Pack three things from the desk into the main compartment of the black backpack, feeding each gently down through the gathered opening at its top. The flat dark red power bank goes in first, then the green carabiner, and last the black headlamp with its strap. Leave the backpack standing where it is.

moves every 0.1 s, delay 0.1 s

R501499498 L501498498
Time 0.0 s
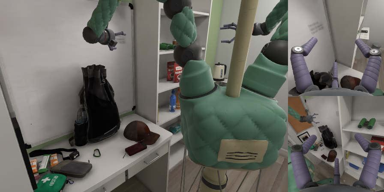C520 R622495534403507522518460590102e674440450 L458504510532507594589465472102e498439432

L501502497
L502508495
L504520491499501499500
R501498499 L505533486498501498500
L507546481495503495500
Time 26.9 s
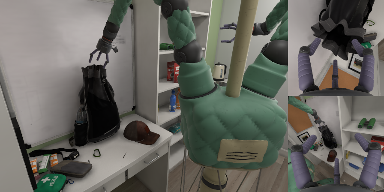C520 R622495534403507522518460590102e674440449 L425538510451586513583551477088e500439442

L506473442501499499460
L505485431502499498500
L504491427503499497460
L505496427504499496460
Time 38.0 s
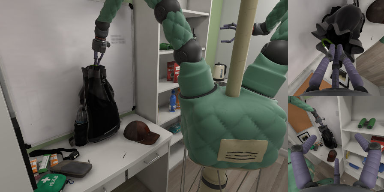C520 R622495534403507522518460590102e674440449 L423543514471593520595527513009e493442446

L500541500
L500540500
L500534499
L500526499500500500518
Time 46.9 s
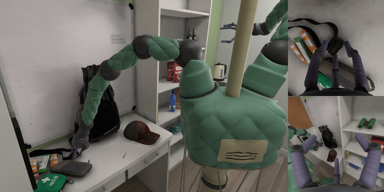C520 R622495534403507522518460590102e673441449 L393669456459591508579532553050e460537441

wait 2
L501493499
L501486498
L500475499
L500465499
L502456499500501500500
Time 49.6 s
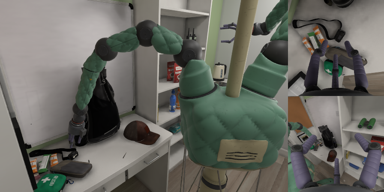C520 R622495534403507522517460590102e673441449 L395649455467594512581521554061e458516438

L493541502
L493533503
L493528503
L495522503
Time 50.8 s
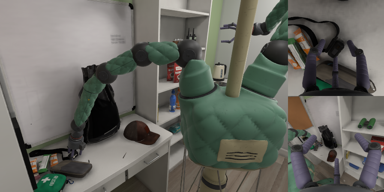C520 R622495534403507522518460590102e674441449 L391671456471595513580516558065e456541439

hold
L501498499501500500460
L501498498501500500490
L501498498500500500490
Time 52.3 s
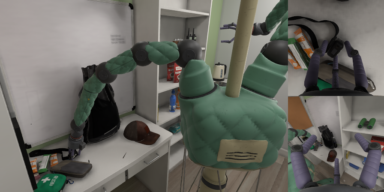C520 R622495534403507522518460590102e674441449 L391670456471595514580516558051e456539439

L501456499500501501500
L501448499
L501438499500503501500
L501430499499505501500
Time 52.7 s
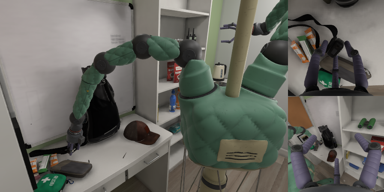C520 R622495534403507522518460590102e674441449 L391656456470594514580517558051e455522439

L502426500498508502500
L502425500498510502500e513435497
L502426500497514503500e517439496
L502427500497516504500e518441495
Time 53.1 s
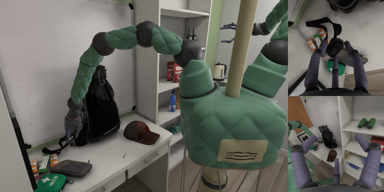C520 R622495534403507522518460590102e674441449 L391636457469594515583520552051e457506438

L503427501496519505500e519442496
L502429502495521506500e522445496
L502430503494523507500
L502432503494524507500
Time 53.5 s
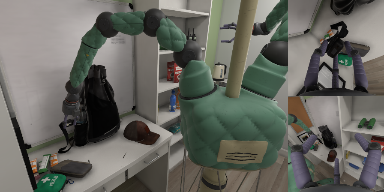C520 R622495534403507522517460590102e673441449 L391611458466592517591528531051e465483436

L503432503494524507500
L503432504494524508500
L503432504493524508500
L503432505493524508500
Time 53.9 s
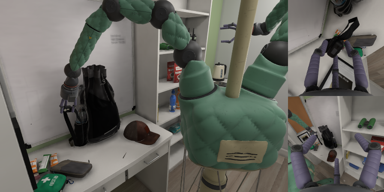C520 R622495534403507522518460590102e673441449 L392592459464591520593535508051e471472435

L503432505493524508500
L503432505493524508500
L503433505493523509500
L503432505493523509500
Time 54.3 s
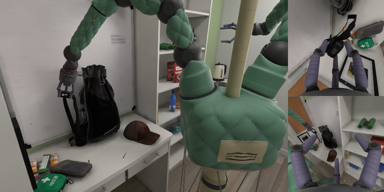C520 R622495534403507522518460590102e673441449 L392569461461589523587544477051e483457434

L504433505492523509500
L503432505492523510500
L504433505492522510500
L504433505492522510500
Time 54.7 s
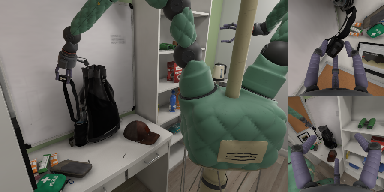C520 R622495534403507522518460590102e673441449 L393550463458587525575549455051e491449432

L504433505492522510500
L503432505491522510500
L504433505491522510500
L503432505491522510500
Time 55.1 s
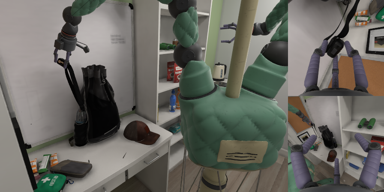C520 R622495534403507522518460590102e673441449 L394527465454584528552551432051e502441430

L504433505491522510500
L504432505491521511500
L504433505491521511500
L504433506491521511500
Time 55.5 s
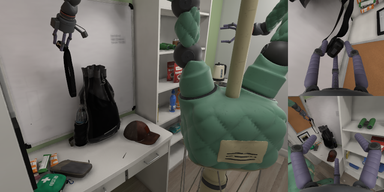C520 R622495534403507522518460590102e673441449 L395508467452582531531548418051e507437429

L505434509490521511500
L506436512490521511500
L507439516490520512500
L508443520490519512500
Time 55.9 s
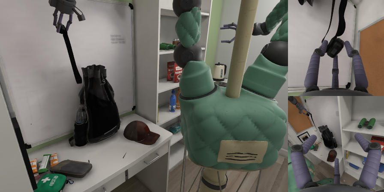C520 R622495534403507522518460590102e673441449 L396485471449579533502540408051e512433428

L510449526491518511500
L512456532492517510500
L513464539492516509500
L514472544493514509500
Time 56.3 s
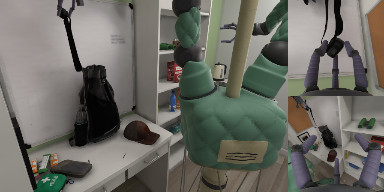C520 R622495534403507522518460590102e673441449 L399469480447577536479529407051e513432428

L516480549494512507500
L517485551496509506500
L517491549497507504500
L515495545498505503500
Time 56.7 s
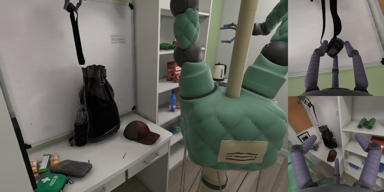C520 R622495534403507522518460590102e673441449 L403464493446576537466520408051e511433429

L513497539
L511498532500502502500
L509499525
L508498518
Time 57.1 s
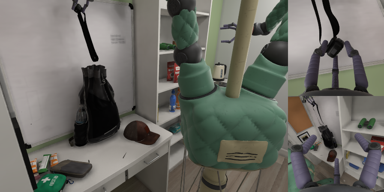C520 R622495534403507522518460590102e673441449 L407463507445575537462517409051e509434432

hold
L503498504
hold
hold
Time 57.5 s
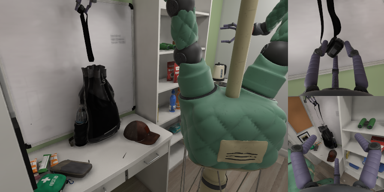C520 R622495534403507522518460590102e673441449 L409463512445574538461517409051e508434433

hold
hold
hold
hold
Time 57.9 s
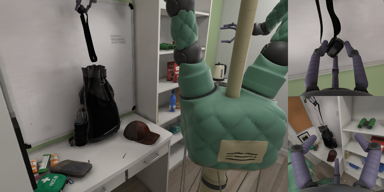C520 R622495534403507522518460590102e673441449 L409463512445574538461518409051e508434433

hold
hold
hold
hold
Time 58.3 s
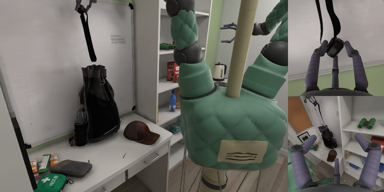C520 R622495534403507522518460590102e673441449 L409463512445574538461518409051e508434433

hold
hold
hold
hold
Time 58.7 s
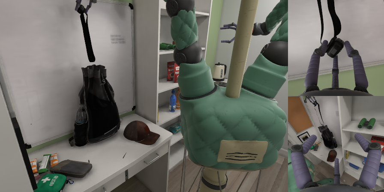C520 R622495534403507522518460590102e673441449 L409463512445574538461518409051e508434433

hold
hold
hold
hold
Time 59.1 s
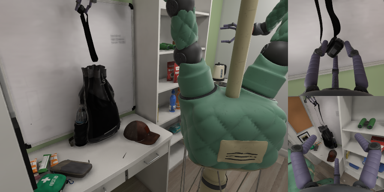C520 R622495534403507522518460590102e673441449 L409463512445574538461518409051e508434433

hold
hold
hold
hold
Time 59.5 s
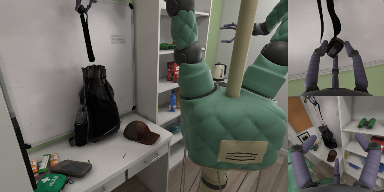C520 R622495534403507522518460590102e673441449 L409463512445574538461518409051e508434433

hold
hold
hold
hold
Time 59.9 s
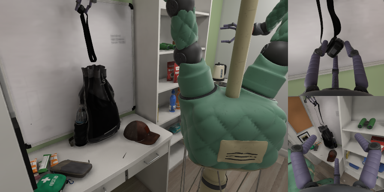C520 R622495534403507522518460590102e673441449 L409463512445574538461518409051e508434433

hold
hold
L502503498
L502509498
L501521498
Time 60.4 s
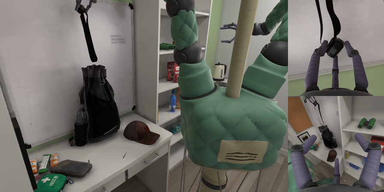C520 R622495534403507522518460590102e673441449 L409464512445574538461518409051e508434433

L501530498
L501539498
L502544498
L503548498499500498500
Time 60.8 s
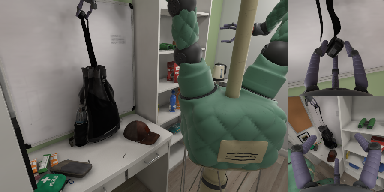C520 R622495534403507522517460590102e673441449 L409474512445574538461518409051e509435432

L504550498497500496500
L506554498495500493500
L508558499494500491500
L510562499493500490500
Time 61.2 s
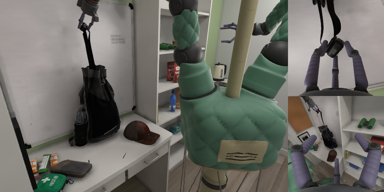C520 R622495534403507522518460590102e673441449 L410488512447577536462517409051e508436433

L511564499492500489500
L512564499492500489500
L512564499492500488500
L512563499493500489500
